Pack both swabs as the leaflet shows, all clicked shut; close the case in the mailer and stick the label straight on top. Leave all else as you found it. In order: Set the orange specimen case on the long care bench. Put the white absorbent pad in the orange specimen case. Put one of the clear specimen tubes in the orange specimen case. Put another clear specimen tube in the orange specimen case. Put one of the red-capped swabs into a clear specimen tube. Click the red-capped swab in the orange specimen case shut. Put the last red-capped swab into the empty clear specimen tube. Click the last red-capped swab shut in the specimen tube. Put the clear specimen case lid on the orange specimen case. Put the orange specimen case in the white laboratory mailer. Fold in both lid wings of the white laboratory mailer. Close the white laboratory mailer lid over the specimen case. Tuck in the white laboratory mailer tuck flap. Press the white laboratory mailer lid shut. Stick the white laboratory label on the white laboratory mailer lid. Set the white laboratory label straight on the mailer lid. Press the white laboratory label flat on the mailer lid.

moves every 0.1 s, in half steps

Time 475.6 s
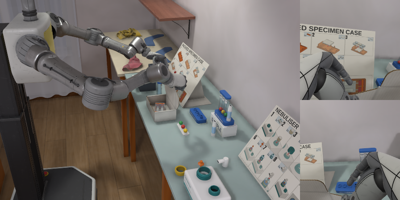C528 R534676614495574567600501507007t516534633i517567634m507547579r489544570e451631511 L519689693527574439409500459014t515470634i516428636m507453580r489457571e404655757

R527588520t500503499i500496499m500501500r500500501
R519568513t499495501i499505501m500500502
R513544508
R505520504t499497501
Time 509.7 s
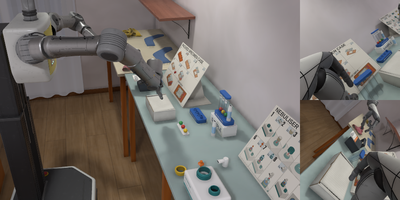C528 R512689621532594507477500597033t513517634i516585635m507547580r489543571e464592534 L480689715541589482411544513007t516467633i517434634m507453577r489457569e367636777

L432540574479478478500e354608472
L432538574481478477500e348628447
L432538576482478478500e349640417
R498498497 L440534568486480483500e376624407
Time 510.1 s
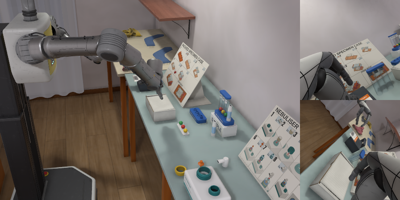C528 R512689621532594507477500597033t513517634i516585635m507547580r489543571e464592534 L467696729557579478418557493013t515470634i517429635m507453580r489456572e336659767

L456526549489484488500e417592419
L474516526494490492500e459556446
Le484526474
L497504502499498498500
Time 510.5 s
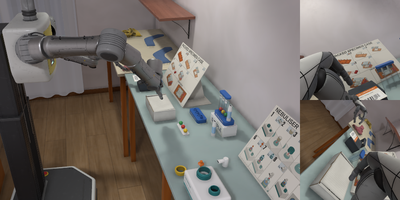C528 R512689621532594507477500597033t513517634i516585635m507547580r489543571e464593534 L461699736563574478423562485013t515470634i517429635m507453580r489456572e324672755

hold
hold
hold
hold
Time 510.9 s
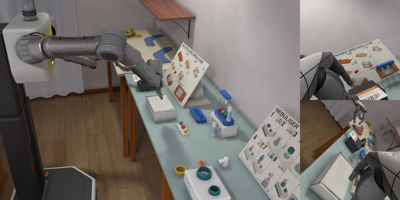C528 R512689621532594507477500597033t513517634i516585635m507547580r489543571e464592534 L461700736564574478423562484013t515470634i517429635m507453580r489456572e324673755

hold
R499498496
L498498497
hold
hold
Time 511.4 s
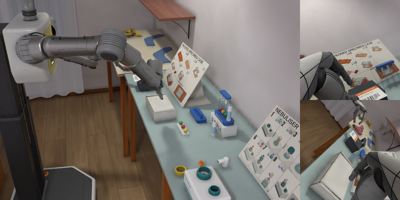C528 R512689620532594507477500597033t513517634i516585635m507547580r489543571e464592534 L461700736564574478423562484013t515470634i517429635m507453580r489456572e324673755

L499498498
L502508499502500496500
L503520500501500492500
L506538501503500483500
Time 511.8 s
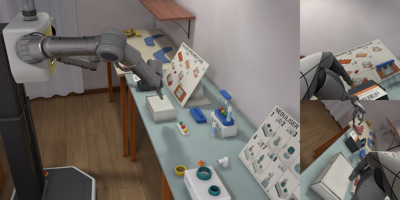C528 R512689620532594507477500597033t513517634i516585635m507547580r489543571e464592534 L462702737567571479425565485013t515470634i517429635m507453580r489456572e324678750

L507552503505498479500
L511556502504498482500
L518548502502500486500e538572399
R499500498 L525534504501500492500
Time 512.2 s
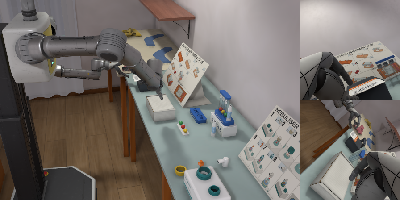C528 R512689620532594507477500597033t513517634i516585635m507547580r489543571e464592534 L465713737575563481434574486013t515470634i517429635m507453580r489456572e328697726

L528520505
L526508506
L521502505
L517498503
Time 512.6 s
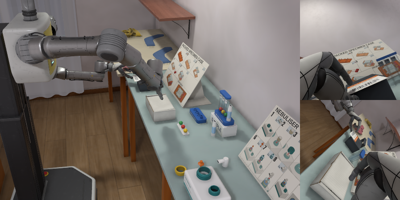C528 R512690620532594507477500597033t513517634i516585635m507547580r489543571e464593534 L471715739575563481434574486013t515470634i517429635m507453580r489456572e334700723

L508498501
L503498500
hold
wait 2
Lt501495500i500502501
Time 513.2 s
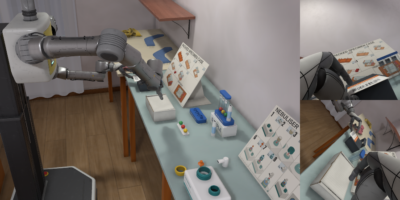C528 R512690620532594507477500597033t513517634i516585635m507547580r489543571e464593533 L472715739575563481434574486013t515470634i517429635m507453580r489456572e335700724

Lt501494500i500503501
L499498498t501494500i500505500
Lt501495500i501507500
Lt501495500i501507500
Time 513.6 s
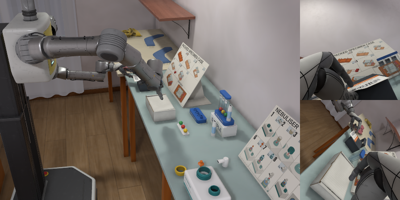C528 R512690620532594507477500597033t513517634i516585635m507547580r489543571e464593533 L472715739575563481434574486003t516463635i517435636m507453580r489456572e336700724

Lt501495500i501506500
Lt501496500i501507500
Lt501495500i501506500
Lt501495500i500506499
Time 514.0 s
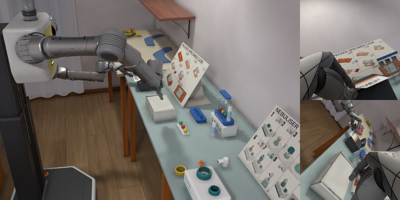C528 R512690620532594507477500597033t513517634i516585635m507547580r489543571e464593533 L472715739575563481434574486000t517458635i518441637m507453580r489456572e336700724

Lt500499500
Lt501492497i502512496m500500499r500500498
Lt501485493i503520492m500500496r500500497
Lt502479491i504524490r500500497
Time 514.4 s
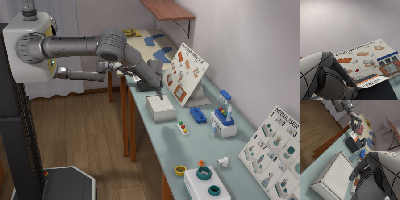C528 R512690620532594507477500597033t513517634i516585635m507547580r489543571e464593534 L472715739575563481434574486000t517456634i526445636m507453578r489456569e336700724

Lt502481492m500500497r500500497
Lt502481492i495521490m500500497r500500497
L497502500500500500500t502482492m500500497r500500497
Lt503481492m500500497r500500497
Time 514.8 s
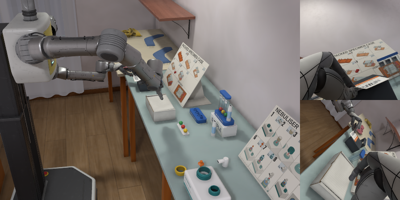C528 R512690620532594507477500597033t513517634i516585635m507547580r489543571e464593533 L472715739576563481435574486000t518456634i518444636m507453574r489456566e336700724

Lt503481492i504521490m500500497r500499497
hold
L497500500501500502500t503481492m500500497r500499497
L497498500504500505500
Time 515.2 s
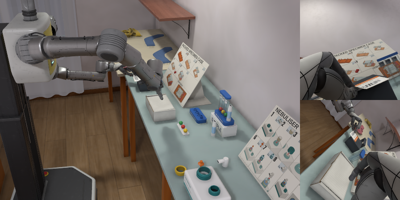C528 R512690620532594507477500597033t513517634i516585635m507547580r489543571e464593533 L472715739575563481434574486000t518456634i518444636m507453570r489455562e336700724

L499494498505500511500t502481492m500499497r500499498
L500490500507498517500t502481492
L502484499506498523500t502481492i504521491r500498499
L503480498508498529500t502481492
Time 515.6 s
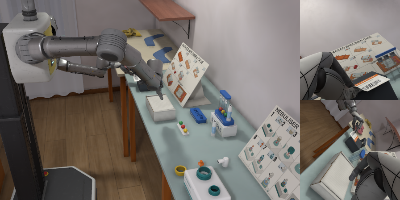C528 R512690620532594507477500597033t513517634i516585635m507547580r489543571e464593533 L473713739567573485425566489000t518455634i518445635m507452568r489454560e335691739

L502478496509498530500t502481492
L503480498508498531500t502481492
L503480500504498529500t502481492
L502478503500496524500t502481492
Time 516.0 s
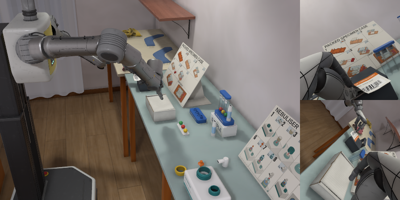C528 R512690620532594507477501597033t513517634i516585635m507547580r489543571e464592533 L474710739552584488415551490000t518455634i518445636m507452568r489453560e345661768

L502478503498496518500t502481492
L504478502496500508500t502481492
L508478501494502499500t502481492
L510478500493502493500t502481492
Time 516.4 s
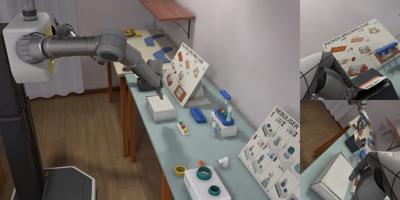C528 R512690620532594507477500597033t513517634i516585635m507547580r489543571e464592533 L475706740547587486412545487000t518455634i518445636m507452568r489453560e350650773

L508474501491500487500t502481492
L504470502492500481500t502481492
L500464500492502479500t502481492
L497460500494502477500t502481492
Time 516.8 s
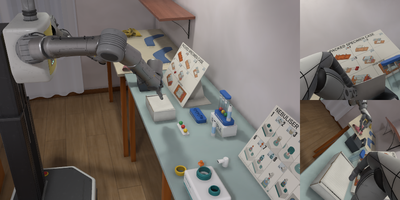C528 R512690620532594507477500597033t513517634i516585635m507547580r489543571e464593533 L477699740557580480418555485000t518455634i518445636m507452568r489453560e345659769

L494464499494500482500t502481492
L494474499498500487500t502481492
L496484498499500491500t502481492
L499492498t502481492
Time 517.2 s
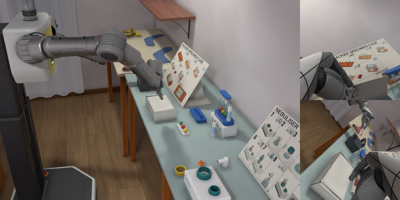C528 R512690620532594507477500597033t513517634i516585635m507547580r489543571e464593533 L476694740563574479423561484000t518455634i518445636m507452568r489453560e340667764

Lt502481492
Lt501481492
Lt501481492
R501498504500500503500 L498494494t501481492
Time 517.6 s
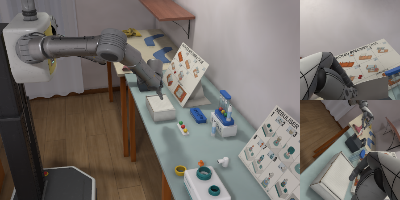C528 R512690620532594507477500597033t513517634i516585635m507547580r489543571e464593533 L476694740564574479423562484000t518455634i518445636m507452568r489453560e340667763

R506502515499500506500 L496488488t501481492
R516506533498502511500 L495482469500500497500t501481492e509490509
R526512553497504520500 L495478445501498494500t501481492
R534516571497504527500 L494478420501498494500t501481492
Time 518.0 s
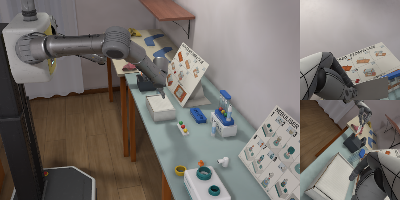C528 R515691627524597506478500598033t513517634i516585635m507547580r489543571e468594544 L476691734565573479424563483000t518455634i518445636m507452568r489453560e341666764

R540518582497504530500 L493480401501500494500t501481492
R541518584495504528500 L492482390501500492500t501481492e532524487
R539516578494504526500e513582621 L490482387501500492500t501481492e539534479
R528512563496502522500e504594598 L497482389501500492500t501481492e545544470
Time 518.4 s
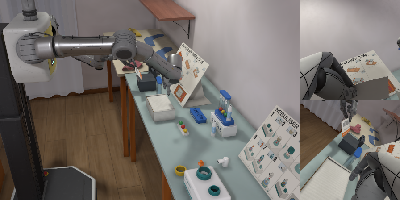C528 R523696646500600501481499598033t513517634i516585635m507547580r489543571e472605569 L475687710569569481428567483000t518455634i518445636m507452568r489453560e346671762

R519510540499502516500e497584571 L506490392503500493500t501481492e554554459
R512504523500502507500e494558546 L522500398503500493500t501481492e564560449
L540512405503500493500t501482492e572564439
L555520411501500494500t501482492e576562431
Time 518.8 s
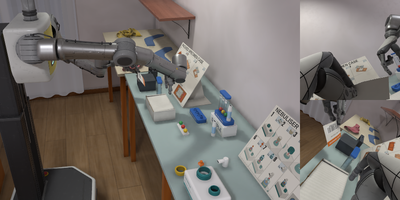C528 R525697651494600501481498598033t513517634i516585635m507547580r489543571e471616579 L480688692573567482431571484000t518455634i518445636m507452568r489453560e359683751

L562524416501500494500t501482492i504521490e575556423
R496498498 L566526418500500493500t501481492e573548420
L566528418501498492500t501481493e572542419
L563528420t501481493
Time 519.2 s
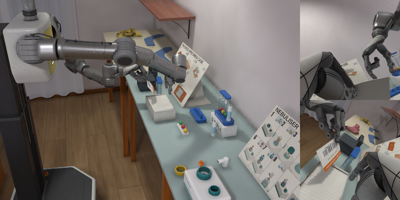C528 R525697651495600501482498598033t513517634i516585635m507547580r489543571e471615579 L496695673576562484436575484000t518456634i518445635m507452568r489453560e374694735

L561526424501500494500t501481493
L552520438501500494500t501481492
L536514454t501481492
L520508476t501481492
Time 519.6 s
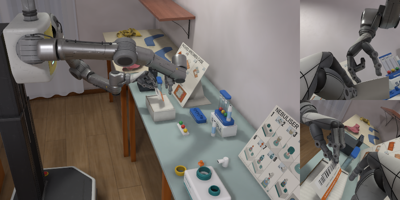C528 R525697651495600501482498598033t513517634i516585635m507547580r489543571e471615579 L507699661578561485438576484000t518455634i518445635m507452568r489453560e384699721

L506502491t501482492
Lt501482492
Lt501482492
Lt501481493
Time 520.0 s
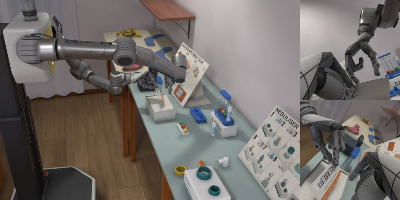C528 R525697651495600501482498598033t513517634i516585635m507547580r489543571e471615579 L507699661578561484437576484000t518456633i518445635m507452568r489453560e385699720

L499498498t501481493
Lt501481493
Lt501481492
R494498499 Lt501481492
Lt500481492
Lt500482492
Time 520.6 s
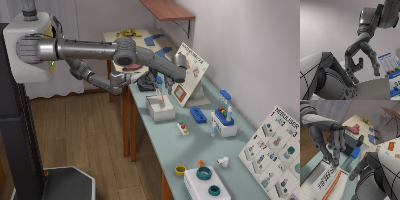C528 R525697651495600501482498598033t513517634i516585635m507547580r489543571e471615579 L507699661578561484437576484000t518455634i518445635m507452568r489453560e385699720

Lt500482492
Lt500482492
R499500498 L504500502496500498500t500481493e507496503
R503506500 L511504505492502496500t500481493
R506512501e494544519 L517508507486504495500t500481493
